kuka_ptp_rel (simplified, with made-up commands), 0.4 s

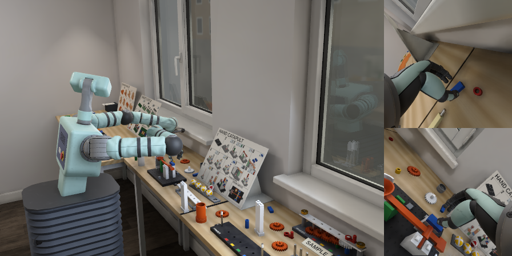R joints 93 47 -75 117 75 -100 122, 528 -40 116, 10 4 -99, 99 5 10, 27, tips 13 19 105, 18 59 105, 4 59 105. L joints 91 46 -89 44 93 -95 130, 694 387 37, 0 0 -100, -23 -97 0, 30, tips 12 -18 104, 18 -61 105, 3 -61 105. Torso joints 168. Base. Camera -231 -1771 816, 43 86 -27, 89 -46 -3

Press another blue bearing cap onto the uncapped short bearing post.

R: PTP_REL {A1 0.05, A2 0.11, A3 0.04, A4 0.14, A5 0.11, A6 -0.07, A7 0.05}
R: GRIP(26.7)
L: PTP_REL {A1 -1.90, A2 -1.56, A3 -0.04, A4 -1.82, A5 -1.61, A6 2.39, A7 -0.43}
L: GRIP(29.8)
